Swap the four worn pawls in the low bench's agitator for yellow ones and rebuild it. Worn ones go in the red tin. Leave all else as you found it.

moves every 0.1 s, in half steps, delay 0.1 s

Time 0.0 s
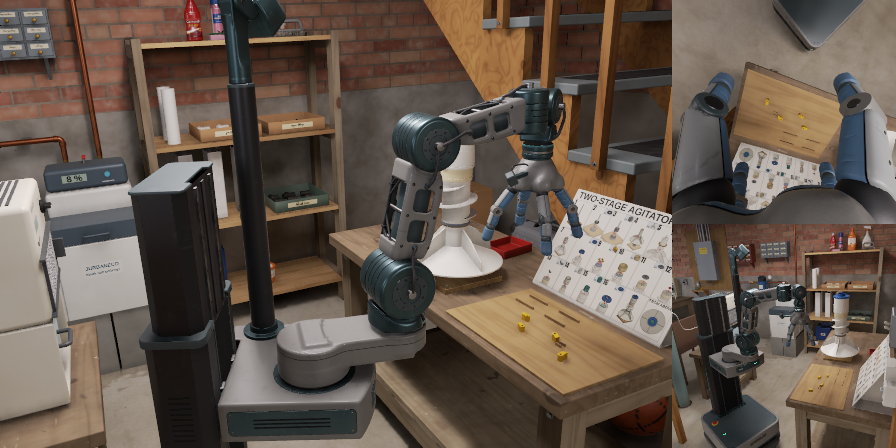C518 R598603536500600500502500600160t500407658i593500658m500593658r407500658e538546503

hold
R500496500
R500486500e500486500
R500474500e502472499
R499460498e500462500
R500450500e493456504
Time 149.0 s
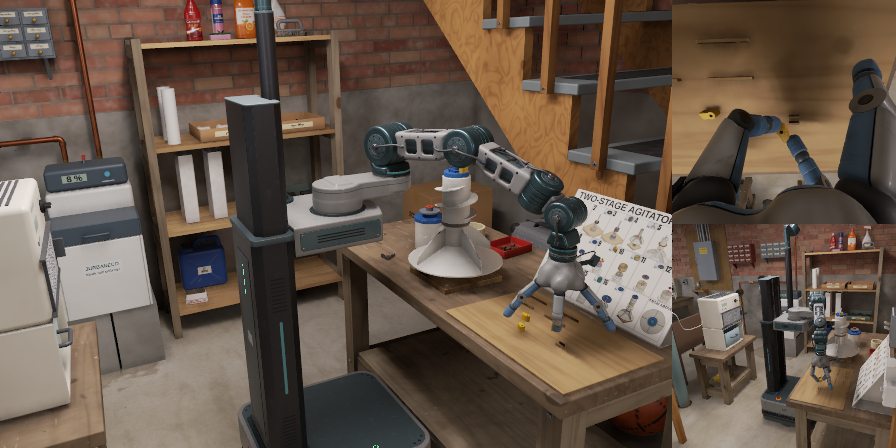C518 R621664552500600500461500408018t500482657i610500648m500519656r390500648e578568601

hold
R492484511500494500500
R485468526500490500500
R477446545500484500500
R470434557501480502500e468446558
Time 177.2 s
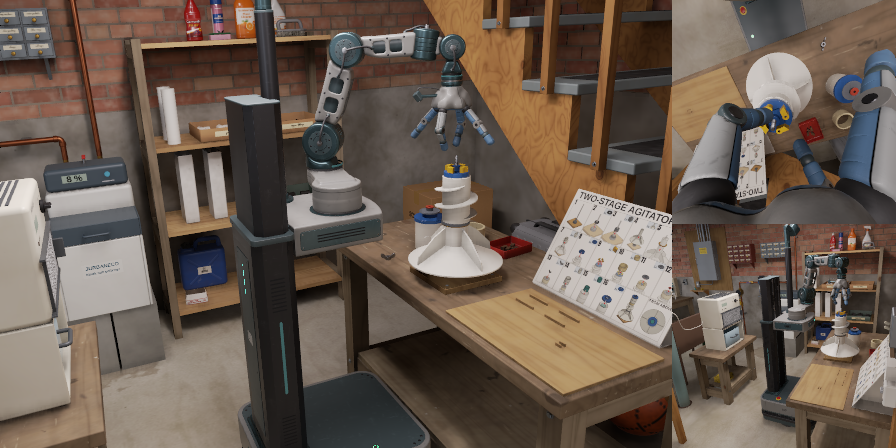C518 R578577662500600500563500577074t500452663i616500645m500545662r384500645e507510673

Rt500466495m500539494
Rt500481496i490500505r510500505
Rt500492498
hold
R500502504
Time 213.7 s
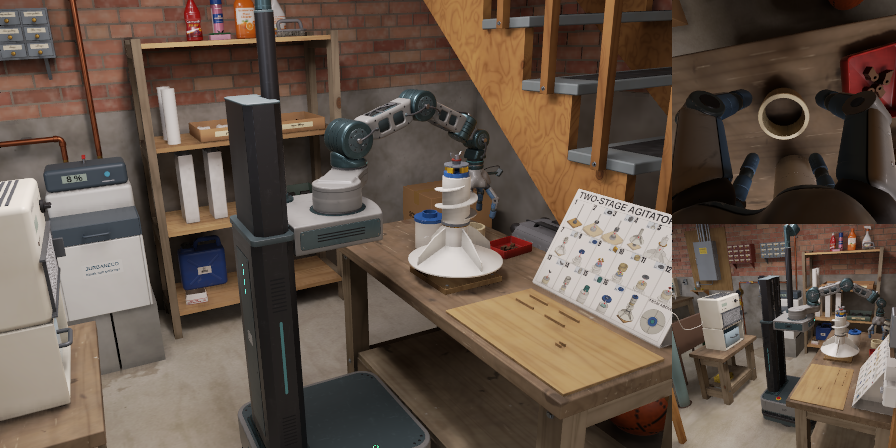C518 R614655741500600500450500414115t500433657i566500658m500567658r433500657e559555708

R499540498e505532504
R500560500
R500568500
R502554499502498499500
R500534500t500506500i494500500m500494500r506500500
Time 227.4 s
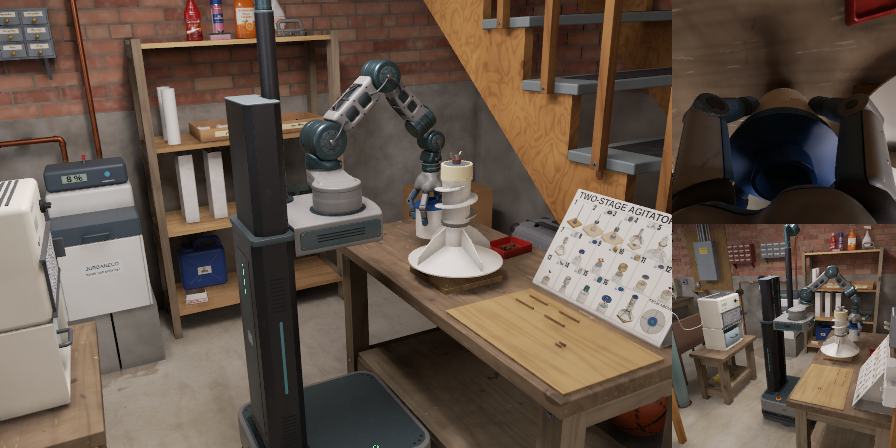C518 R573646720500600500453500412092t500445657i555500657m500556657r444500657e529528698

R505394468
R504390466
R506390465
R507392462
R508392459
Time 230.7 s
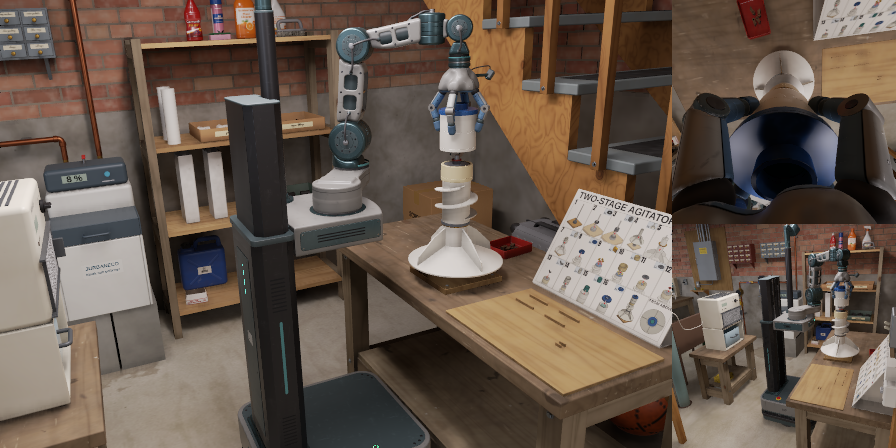C518 R582565658500600500453500412092t500445657i555500657m500556657r444500657e512507674

R499538498i467498491m499468492r533498491
R500538500i467498491m499468492r533498491
R500530500i467498491m499468492r533498491
R500520500i467498491m499468492r533498491
R497514499i467498491m499468492r533498491
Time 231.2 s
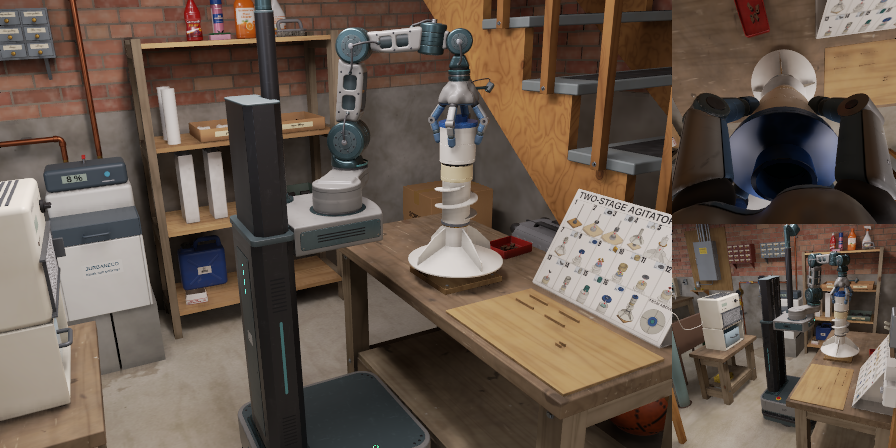C518 R582574658500600500453500412092t500445657i555500657m500556657r444500657e512507674

R500512500i467498491m499468492r533498491
R500512500i467498491m499468492r533498491
R500512500i467498491m499468492r533498491
R500508500i467498491m499468492r533498491
Ri467498491m499468492r533498492
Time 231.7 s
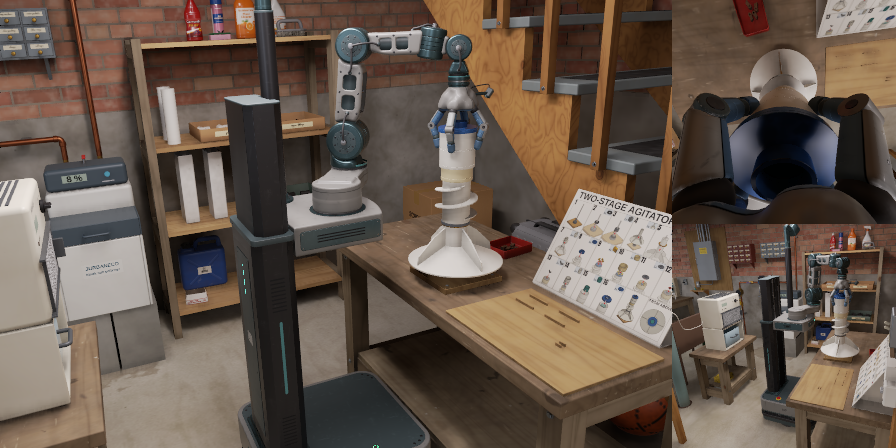C518 R582577657500600500453500412092t500445657i555500657m500556657r444500657e512507674

Ri467498491m499468492r533498492
Ri467498491m499468492r533498492
Ri467497491m499468492r533497492
R501502502i467497491m499468492r533497492
R501500502t500516498i475498495m499476495r525498495
Rt500505499i491499499m500492499r509499499
R500498500t500499500i501500500m500501500r499500500
Rt500497500i503500500m500503500r497500500
R502496499t500499500i501500500m500501500r499500500
R500482500t500498500i502500500m500502500r498500500
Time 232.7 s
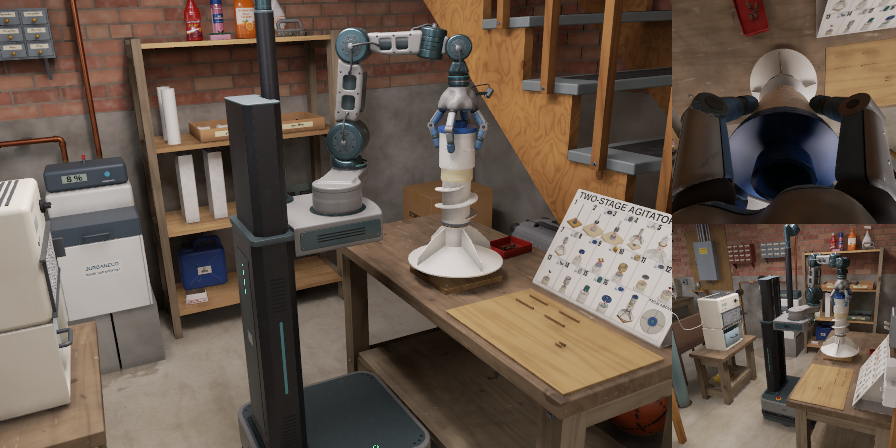C518 R582577658500600500453500412097t500442657i558500657m500559657r442500657e512507674

R500464500t500491500i509500500m500509500r491500500
R500442500t500479500i521500500m500524499r479500500
R502422499t500472500i531500500m500531499r470500500
R501410493t500475500i526500500m500525500r474500500
R502410483t500485500i517500499m500514500
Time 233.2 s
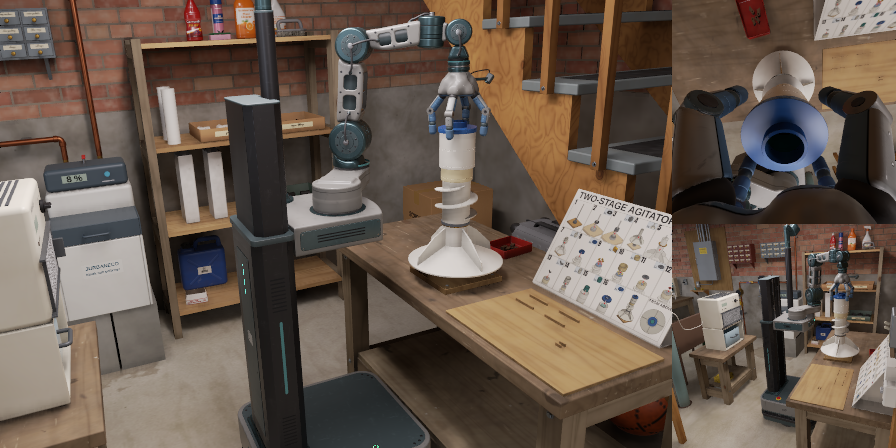C518 R582562658501600500453500412149t500417658i583500658m500585657r417500658e513507674

R506436453
R509468420
R510490401
R512498396
R512500398
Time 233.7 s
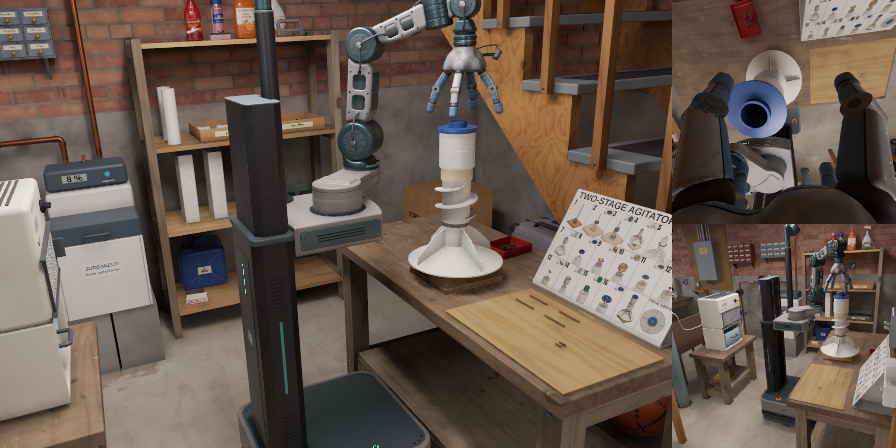C518 R584550640500600500453500412160t500407658i594500657m500593657r407500657e523507668

R512500396
R510500397
R511502398
R510502406
R509500416
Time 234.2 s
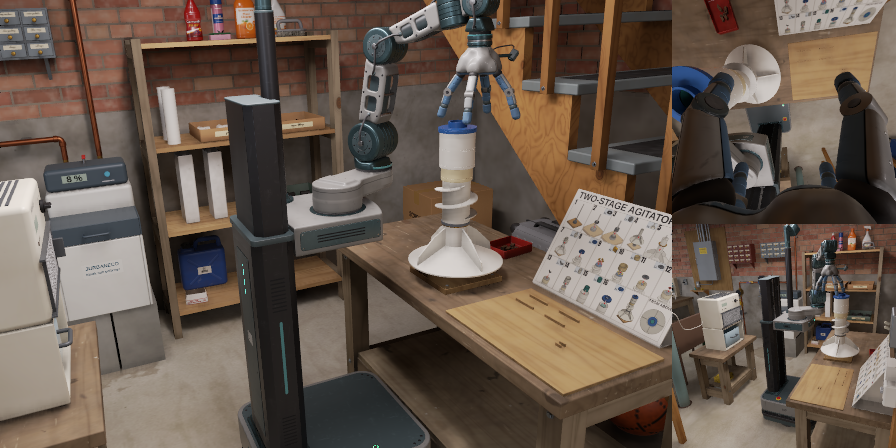C518 R587550612500600501453501412160t500407658i594500657m500593657r407500658e536509655

R505500438
R504500461
R502500483
R502500495
hold
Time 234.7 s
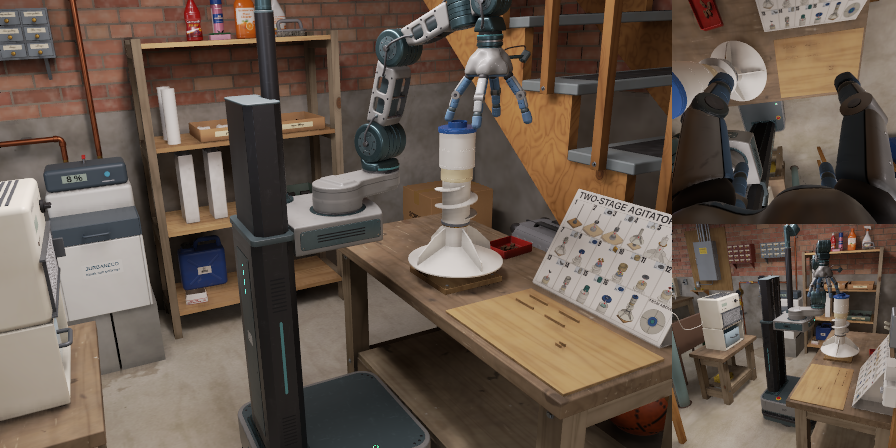C518 R588550600500600500453500412160t500407658i594500657m500593657r407500658e540510648

hold
hold
hold
hold
hold
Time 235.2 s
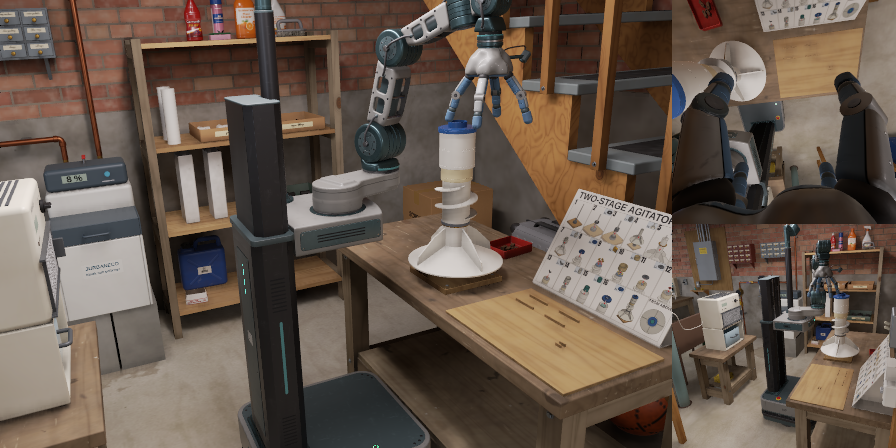C518 R588550600500600500453500412160t500407658i594500657m500593657r407500658e540510648

hold
hold
hold
hold
hold
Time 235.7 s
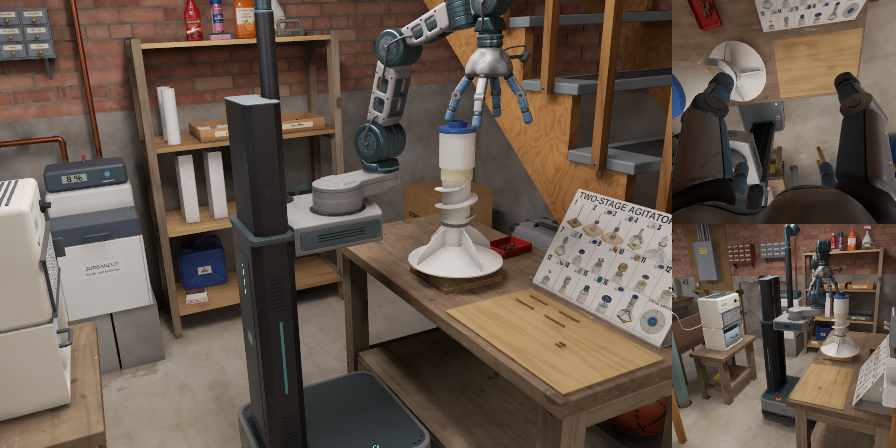C518 R588550600500600500453500412160t500407658i594500657m500593657r407500658e540510648

done
